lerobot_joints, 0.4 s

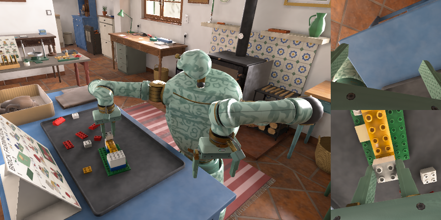R joints 112 66 -72 120 151 -135 51, 477 -306 103, 1 0 -100, 81 -58 0, 30. L joints 149 36 -112 92 -96 111 -134, 567 196 182, 1 0 -100, 53 -85 1, 110. Torso joints 129. Base. Camera 1105 281 664, -80 -39 -46, -46 89 4
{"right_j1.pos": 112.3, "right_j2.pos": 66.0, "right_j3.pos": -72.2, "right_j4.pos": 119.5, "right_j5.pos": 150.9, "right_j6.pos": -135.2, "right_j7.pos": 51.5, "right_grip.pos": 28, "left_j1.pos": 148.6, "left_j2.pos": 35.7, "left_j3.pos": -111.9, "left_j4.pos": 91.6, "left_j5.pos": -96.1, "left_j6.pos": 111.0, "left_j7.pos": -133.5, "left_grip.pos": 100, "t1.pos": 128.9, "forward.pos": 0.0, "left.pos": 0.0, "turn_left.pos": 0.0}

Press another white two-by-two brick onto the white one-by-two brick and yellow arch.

{"right_j1.pos": 111.2, "right_j2.pos": 66.2, "right_j3.pos": -72.0, "right_j4.pos": 119.8, "right_j5.pos": 149.7, "right_j6.pos": -134.4, "right_j7.pos": 50.8, "right_grip.pos": 0, "left_j1.pos": 148.6, "left_j2.pos": 35.7, "left_j3.pos": -111.9, "left_j4.pos": 91.6, "left_j5.pos": -96.1, "left_j6.pos": 111.0, "left_j7.pos": -133.5, "left_grip.pos": 100, "t1.pos": 128.9, "forward.pos": 0.0, "left.pos": -0.1, "turn_left.pos": 0.0}
